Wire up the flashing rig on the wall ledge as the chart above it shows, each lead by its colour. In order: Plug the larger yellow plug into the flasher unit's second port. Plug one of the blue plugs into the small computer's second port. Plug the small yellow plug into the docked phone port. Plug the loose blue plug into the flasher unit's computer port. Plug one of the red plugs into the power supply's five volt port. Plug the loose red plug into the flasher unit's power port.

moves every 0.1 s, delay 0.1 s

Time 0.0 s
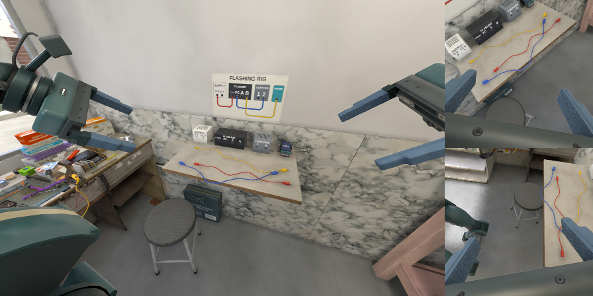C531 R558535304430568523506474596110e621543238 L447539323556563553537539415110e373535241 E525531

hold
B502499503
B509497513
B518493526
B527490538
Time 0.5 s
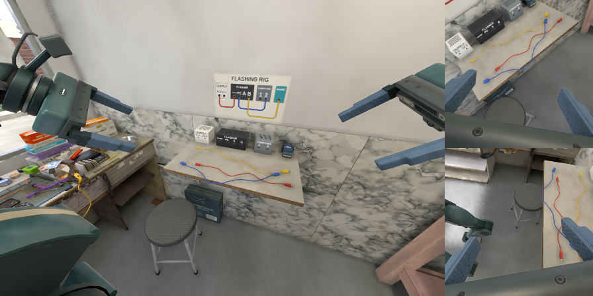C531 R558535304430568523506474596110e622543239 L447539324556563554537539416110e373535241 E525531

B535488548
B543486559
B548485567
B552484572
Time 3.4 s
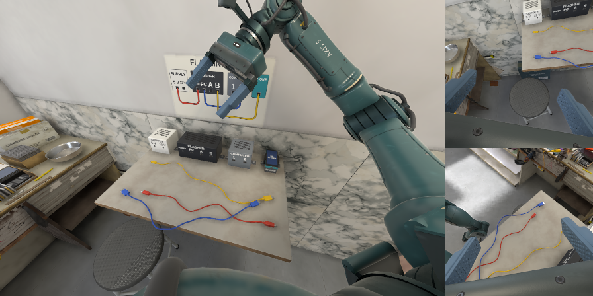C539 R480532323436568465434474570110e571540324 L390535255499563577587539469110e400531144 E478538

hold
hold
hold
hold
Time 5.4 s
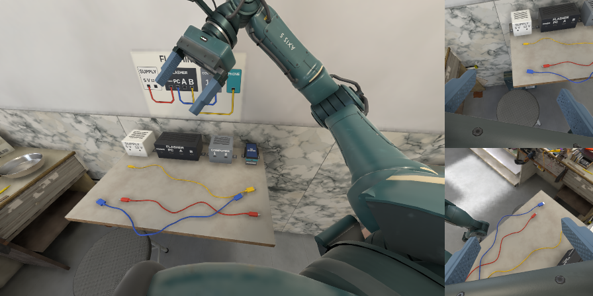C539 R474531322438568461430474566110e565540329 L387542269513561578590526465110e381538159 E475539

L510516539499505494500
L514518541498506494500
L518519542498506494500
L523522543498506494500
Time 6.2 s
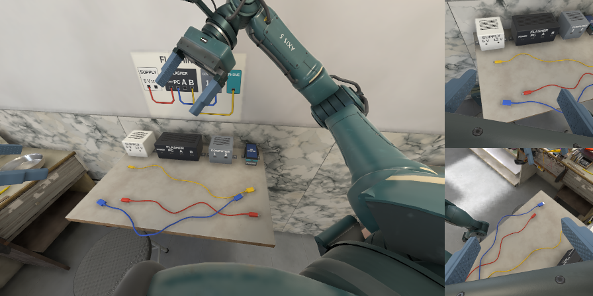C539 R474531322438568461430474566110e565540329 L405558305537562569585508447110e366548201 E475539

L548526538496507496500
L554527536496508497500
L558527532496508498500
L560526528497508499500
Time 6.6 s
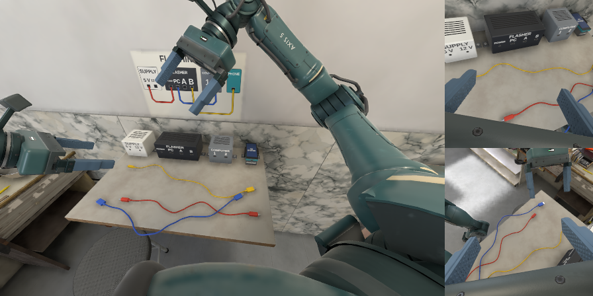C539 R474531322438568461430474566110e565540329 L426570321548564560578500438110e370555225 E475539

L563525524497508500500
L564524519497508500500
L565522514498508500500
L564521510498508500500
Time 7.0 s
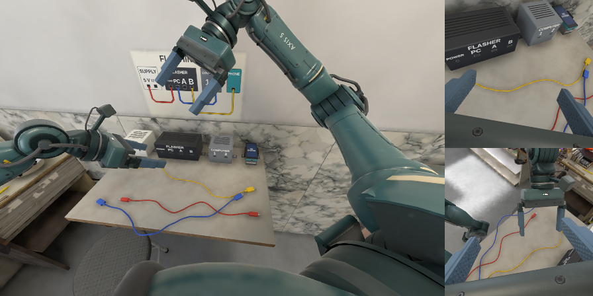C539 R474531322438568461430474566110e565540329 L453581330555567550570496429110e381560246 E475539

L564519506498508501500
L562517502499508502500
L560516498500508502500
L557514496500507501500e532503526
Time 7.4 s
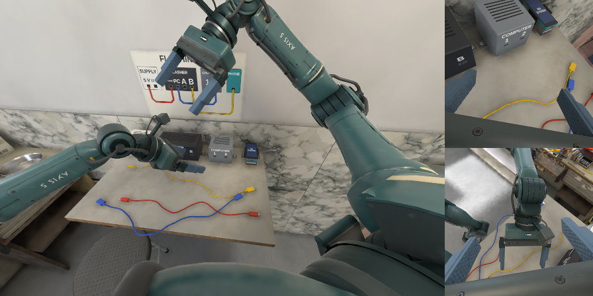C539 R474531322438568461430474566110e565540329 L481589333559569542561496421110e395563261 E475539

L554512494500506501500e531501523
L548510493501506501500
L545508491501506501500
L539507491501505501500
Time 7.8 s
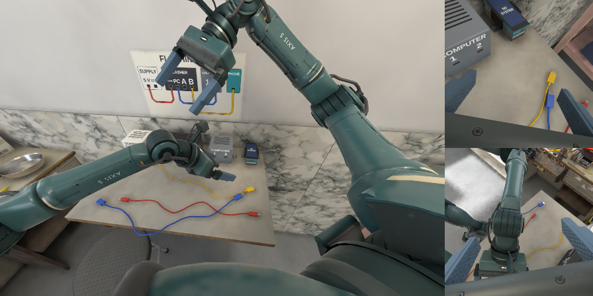C539 R474531322438568461430474566110e565540329 L503594330562570537553497415110e408564270 E475539

L535506490501505501500
L529505491501504501500
L525504492501503501500
L519502494501502500500
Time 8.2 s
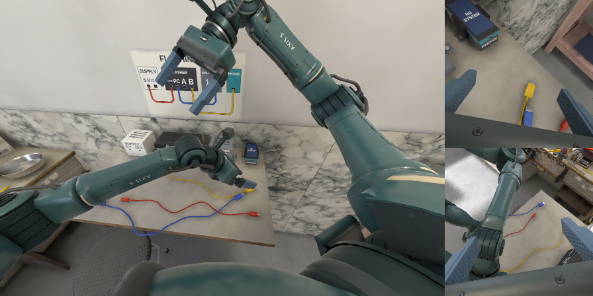C539 R474531322438568461430474566110e565540329 L517596326563570533547499412110e417565274 E475539

L513501496500502500500
L507501498
L503501499
hold
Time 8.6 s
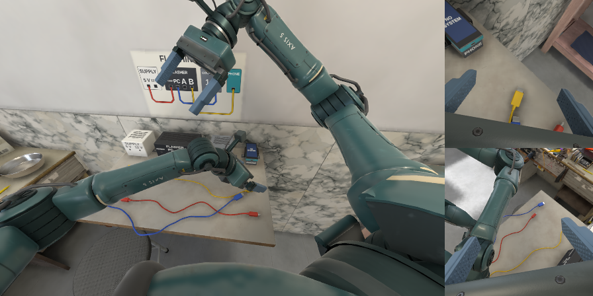C539 R474531322438568461430474566110e565540329 L522597325563570532545500411110e420565275 E475539

hold
L500503499501500500460
L501506498501500500460
L501512497500500500460
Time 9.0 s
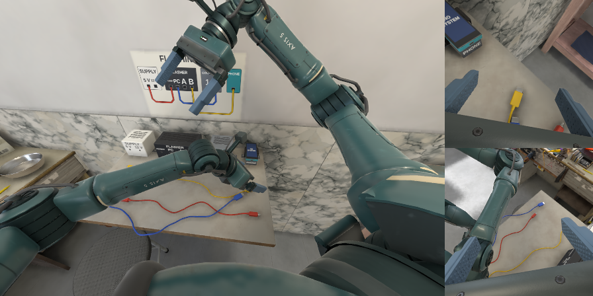C539 R474531322438568461430474566110e565540329 L523598324564570533545500411096e420566275 E475539

L500516497500500500460
L500519498500500500460
L500519499500500500460
L500518499500500500463
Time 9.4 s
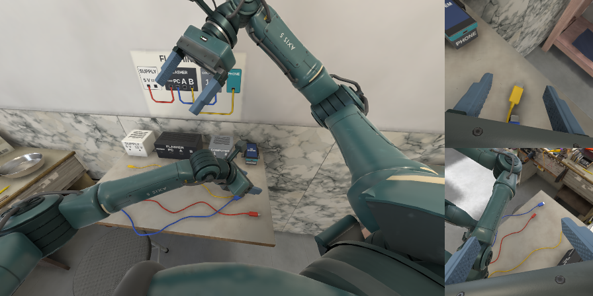C539 R474531322438568461430474566110e565540329 L523606323564570533545500411060e420570273 E475539

L500517499
L500514500
L500512500
L500507500
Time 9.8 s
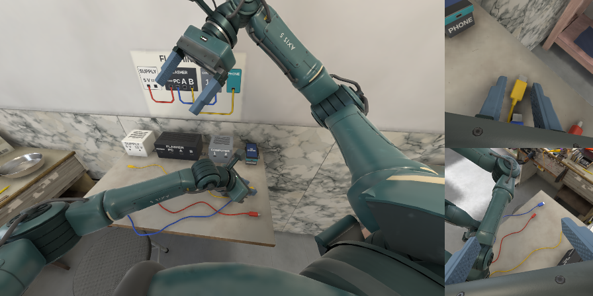C539 R474531322438568461430474566110e565540329 L523611323564570533545500411032e420573272 E475539

L500507500
L500508500499500501468
hold
hold
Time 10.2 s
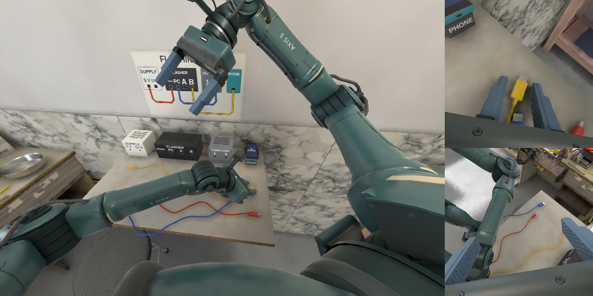C539 R474531322438568461430474566110e565540329 L523611324564569533545501411023e420574272 E475539

hold
hold
hold
hold
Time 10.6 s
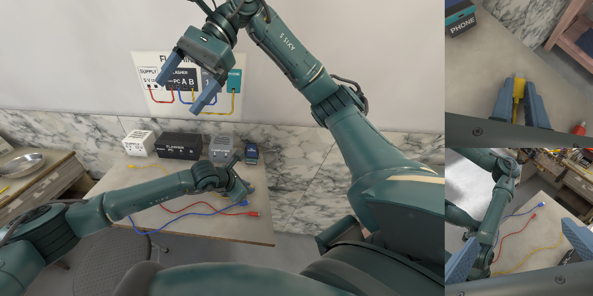C539 R474531322438568461430474566110e565540329 L522611324564569534546501411015e420574272 E475539

hold
L502500497
L502490494e499492503
L502471489e497482506
L499453487500499500500
L493445485500495500500
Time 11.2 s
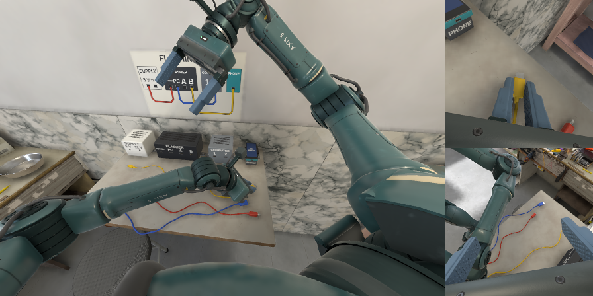C539 R474531322438568461430474566110e565540329 L523603320563570533546500411015e418567274 E475539

L487443483500490500500
L477446482500485500500
L468453483500482499500
L458466488500478499500
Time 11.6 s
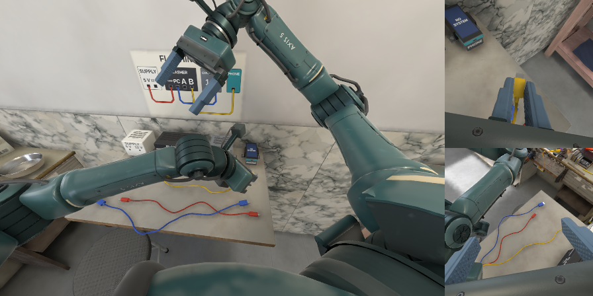C539 R474531322438568461430474566110e565540329 L515580313557570543560501420015e411557273 E475539

L451478494500475500500
L447493502501473500500
L445506510501473500500
L446518519500475500500
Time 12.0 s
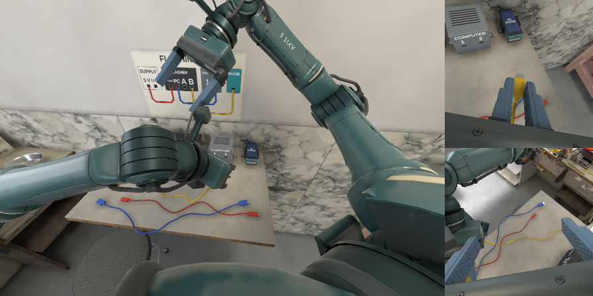C539 R474531322438568461430474566110e565540329 L494572312538568562585501447015e400555267 E475539

L449525526500477500500
L455530533500480500500e487514486
L462533538500484500500e493514490
L468535542500487500500e499514495
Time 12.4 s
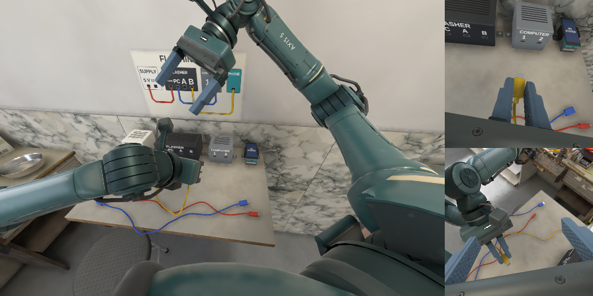C539 R474531322438568461430474566110e565540329 L474583324517568571597500476015e394561261 E475539

L474534543501490500500
L481530539501493500500
L488523532501496500500
L493515522
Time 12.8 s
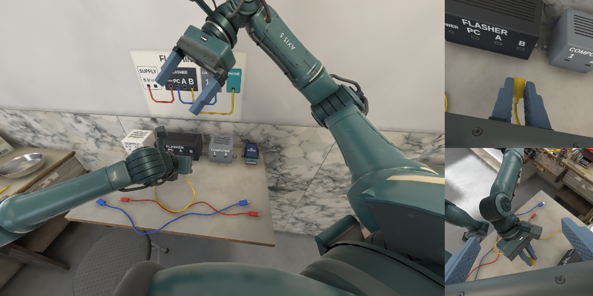C539 R474531322438568461430474566110e565540329 L463597341507568573600500490015e396566261 E475539

L497509513500500500500
L499504506
hold
hold
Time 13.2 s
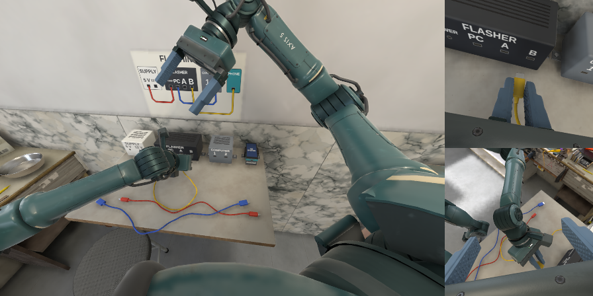C539 R474531322438568461430474566110e565540329 L462600346507568573600500491015e397567262 E475539

hold
hold
hold
L501499500
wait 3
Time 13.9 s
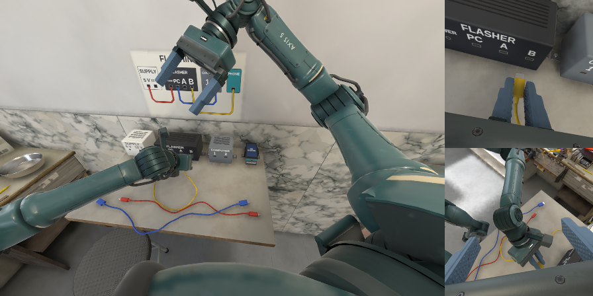C539 R474531322438568461430474566110e565540329 L462600346507568573600500491015e397567262 E475539

L501501501
L502502503
L503502504
L502502504500501500500
L502502504
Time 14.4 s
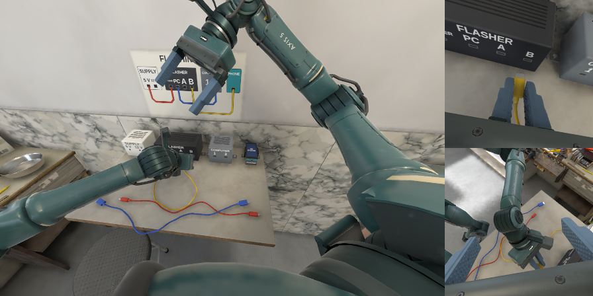C539 R474531322438568461430474566110e565540329 L463601347507568573600500490015e399567263 E475539

L502503505
L503502505500501500500
L503502505
L503501505
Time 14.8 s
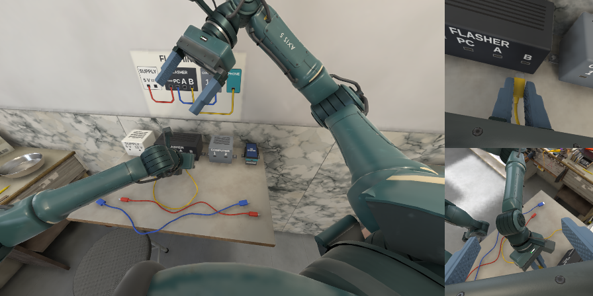C539 R474531322438568461430474566110e565540329 L464602349508568573599500489015e400568264 E475539

L502502505
L501502505
L502501505500501500500
L502501505
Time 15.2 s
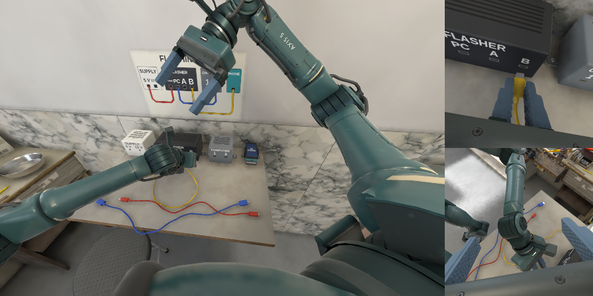C539 R474531322438568461430474566110e565540329 L465602352509568573599500488015e402568265 E475539

L501500505
L501500504
L500500505
L500500505
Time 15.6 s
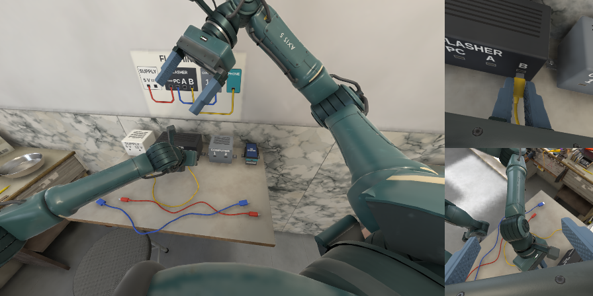C539 R474531322438568461430474566110e565540329 L466603354509568573599500488015e403568266 E475539

L500501503
L500502502
L500503502
L500503503
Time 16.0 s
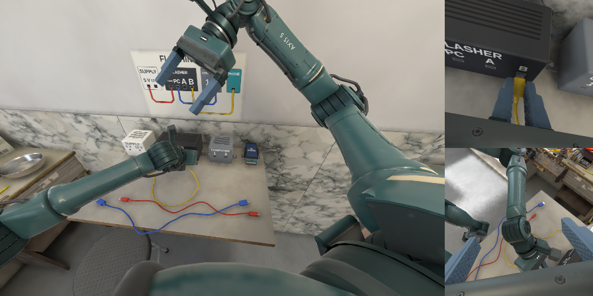C539 R474531322438568461430474566110e565540329 L466603355509568573599500488015e403568266 E475539

L501502503
L501501504
L500501505
L500501507
L500501509
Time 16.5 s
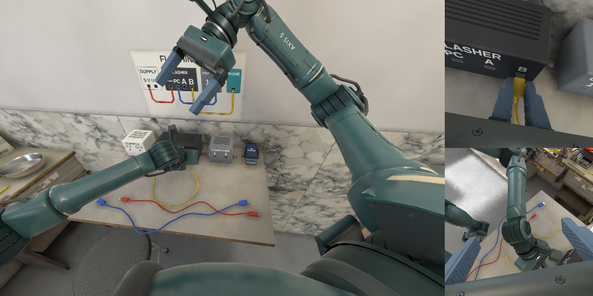C539 R474531322438568461430474566110e565540329 L466603355509568573599500488015e404568267 E475539

L500501510
L500502512
L500502513
L500502515
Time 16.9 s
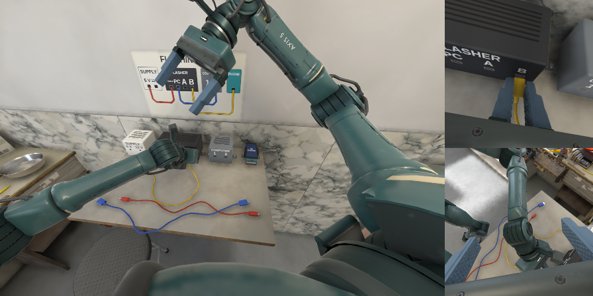C539 R474531322438568461430474566110e565540330 L466603356509569572599500488015e405567268 E475539

L500503515
hold
L500503513
hold
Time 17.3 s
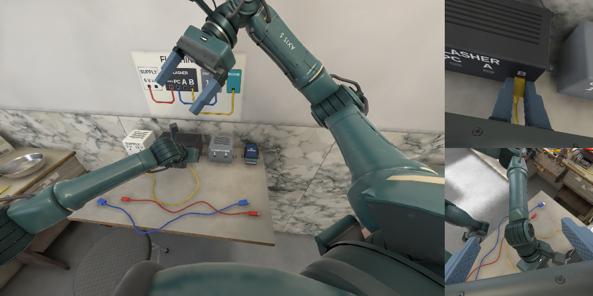C539 R474531322438568461430474566110e565540330 L466603357509569572599500488015e405567268 E475539

hold
L500501504
L500500498
L500500497
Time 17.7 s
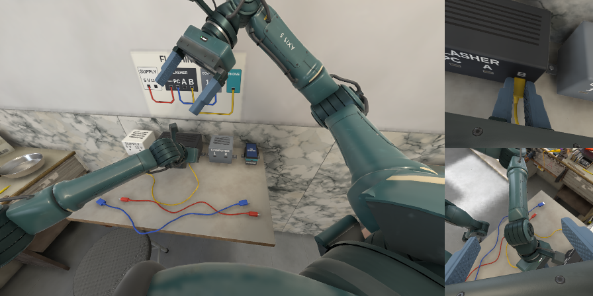C539 R474531322438568461430474566110e565540329 L466603356509568573599500488015e404567267 E475539

hold
hold
hold
L500500500500500500500
hold
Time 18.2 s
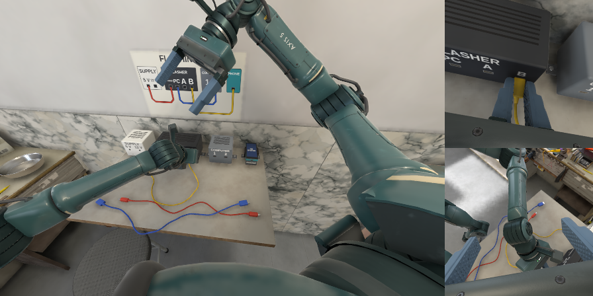C539 R474531322438568461430474566110e565540329 L466603356509568573599500488015e404568267 E475539

hold
hold
L500500499500500500516
hold
hold
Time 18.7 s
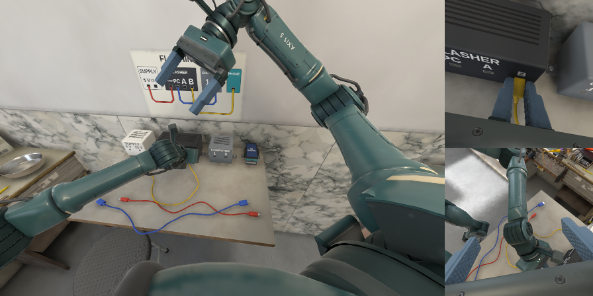C539 R474531322438568461430474566110e565540329 L466603356509568573599500488025e404568267 E475539

hold
hold
L500495496
L501490490
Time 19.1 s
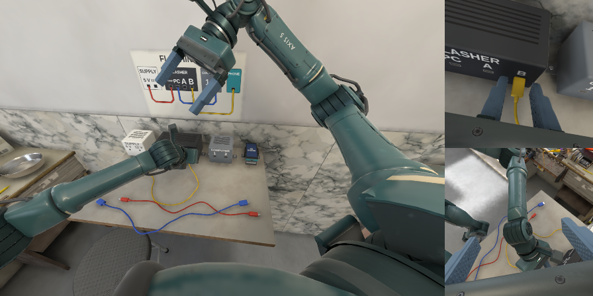C539 R474531322438568461430474566110e565540329 L466602355509568573599500488031e404568266 E475539

L507484481499505500500
L515480472499511501512
L524481467499518501500
L531486465499522500500
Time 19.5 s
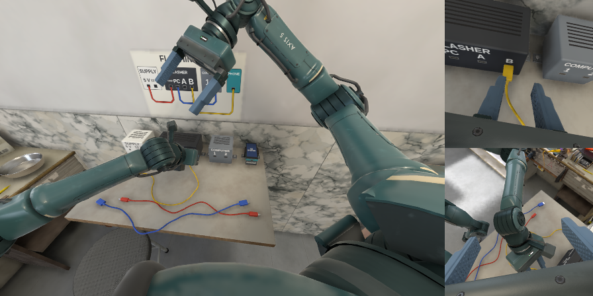C539 R474531322438568461430474566110e565540329 L472595345519569570596501473043e399564265 E475539

L534492465499524500500e492493496
L536496465499525500500e496493499
L536499467499525501500e499495501
L538502467499526501500e502497503
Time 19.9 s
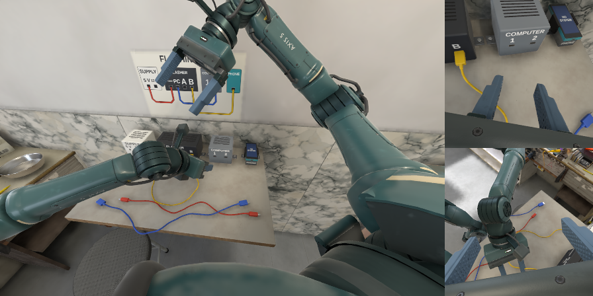C539 R474531322438568461430474566110e565540329 L487592330542570558580501441043e397562264 E475539

L539503468499526500500e505497505
L538505469499525500500
L537506471499525500500
L536508474499525500500
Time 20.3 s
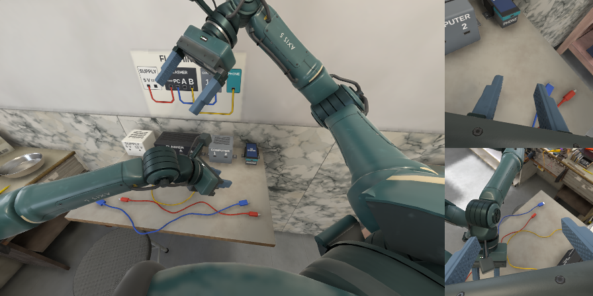C539 R474531322438568461430474566110e565540329 L503594316560571538553501415043e401561267 E475539

L532509479499522500500
L525509484500518501500
L517507490500513500500
L511506496500508500500
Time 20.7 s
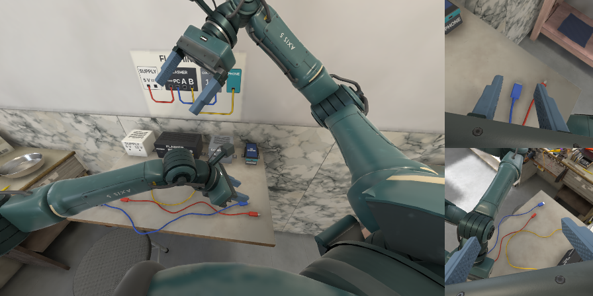C539 R474531322438568461430474566110e565540329 L514598309567571520528500404043e408563270 E475539

L505504499
hold
L500500500500500500500
hold
L500500500500500500486
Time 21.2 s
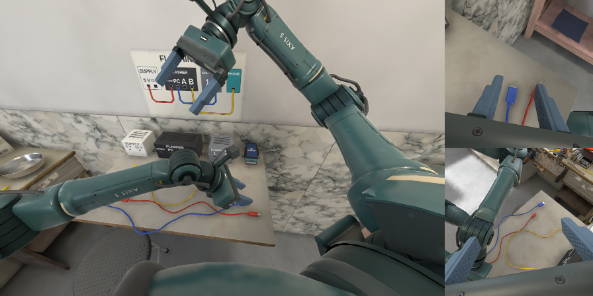C539 R474531322438568461430474566110e565540329 L516599309568572518525500403043e409563271 E475539

L500504501
L500509502500501500500
L499517502
L499524502500501500500
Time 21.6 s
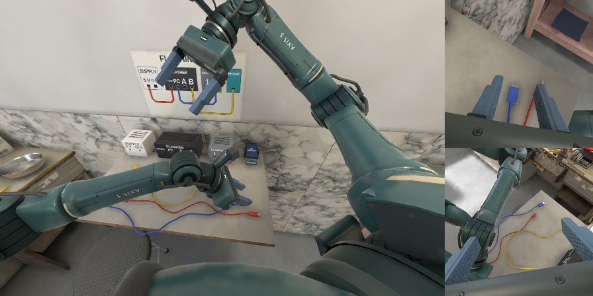C539 R474531322438568461430474566110e565540329 L516603309568572517524500403043e409566270 E475539

L499524501500501500500
L500519501
L500514500
L500509500
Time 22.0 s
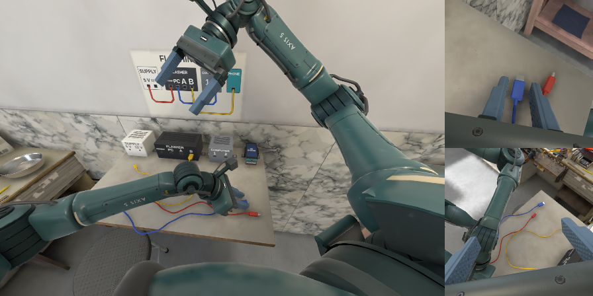C539 R474531322438568461430474566110e565540329 L515611310568571516523500403029e410570269 E475539

hold
L500505500499500500471
hold
hold
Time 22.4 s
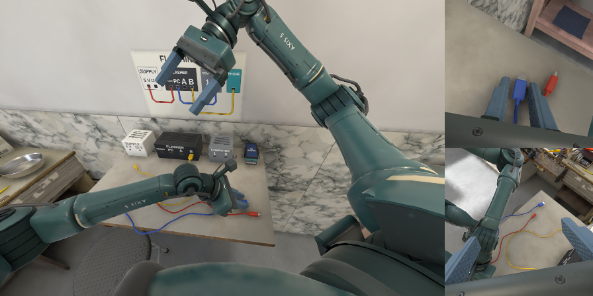C539 R474531322438568461430474566110e565540329 L515611311569570517524501403017e410571269 E475539

hold
hold
hold
L501497494
L500488493498499501500
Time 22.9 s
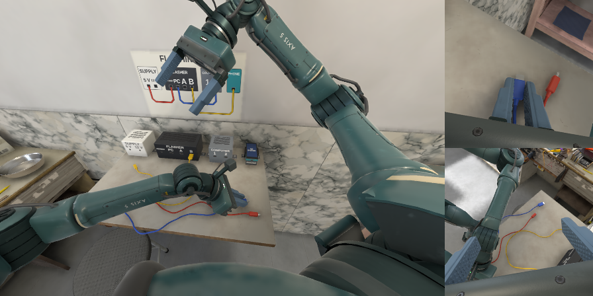C539 R474531322438568461430474566110e565540329 L515611311569571517524501403015e410570269 E475539

L497471497500492500500
L492461501500484500500
L488464508500476500500
L485473517500469500500
